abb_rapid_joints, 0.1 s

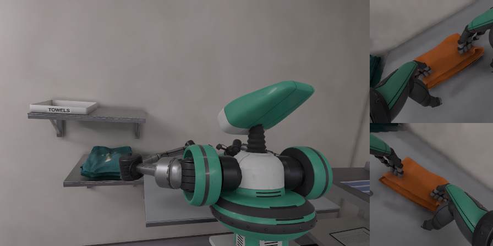R joints 84 46 -72 111 58 -69 58, 549 -68 852, -9 19 -98, 98 19 -6, 75, tips 14 2 124, 21 92 125, 4 92 126, -12 92 122, -28 94 108. L joints 85 48 -75 119 50 -75 77, 529 76 852, -3 -21 -98, -100 -4 4, 75, tips 15 -2 124, 21 -92 126, 4 -92 125, -12 -93 122, -28 -94 108. Torso joints 162. Base. Camera -509 410 1354, 95 -24 -19, -22 -97 9
T_ROB_R: MoveAbsJ [84.3,46.2,-72.4,110.9,58.1,-69.0,57.9], vmax, fine, tool0;
T_ROB_R: g_MoveTo 75.0;
T_ROB_R: Set_thumb [14.5,1.7,124.2];
T_ROB_R: Set_index [20.9,91.9,125.0];
T_ROB_R: Set_middle [4.0,91.6,125.8];
T_ROB_R: Set_ring [-12.4,92.2,121.9];
T_ROB_R: Set_little [-27.5,93.5,107.6];
T_ROB_L: MoveAbsJ [84.8,48.3,-74.7,118.8,50.1,-75.4,76.8], vmax, fine, tool0;
T_ROB_L: g_MoveTo 75.2;
T_ROB_L: Set_thumb [14.8,-1.8,124.3];
T_ROB_L: Set_index [21.2,-91.9,125.5];
T_ROB_L: Set_middle [3.9,-92.0,125.1];
T_ROB_L: Set_ring [-12.4,-92.5,121.6];
T_ROB_L: Set_little [-27.6,-93.7,107.6];
Set_torso [162.1];
Set_base [0.0,0.0,0.0];

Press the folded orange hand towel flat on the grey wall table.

T_ROB_R: MoveAbsJ [84.3,45.7,-72.5,110.6,58.3,-69.2,58.0], vmax, fine, tool0;
T_ROB_R: g_MoveTo 74.8;
T_ROB_R: Set_thumb [14.6,1.7,124.2];
T_ROB_R: Set_index [20.9,92.1,125.0];
T_ROB_R: Set_middle [3.9,92.0,125.2];
T_ROB_R: Set_ring [-12.4,92.2,122.3];
T_ROB_R: Set_little [-27.4,93.7,107.7];
T_ROB_L: MoveAbsJ [84.6,48.7,-74.6,118.7,50.2,-75.1,76.5], vmax, fine, tool0;
T_ROB_L: g_MoveTo 75.4;
T_ROB_L: Set_thumb [14.9,-2.1,124.3];
T_ROB_L: Set_middle [3.9,-91.8,125.2];
T_ROB_L: Set_ring [-12.5,-93.1,121.7];
T_ROB_L: Set_little [-27.6,-93.8,107.1];
Set_base [-0.1,0.0,0.0];
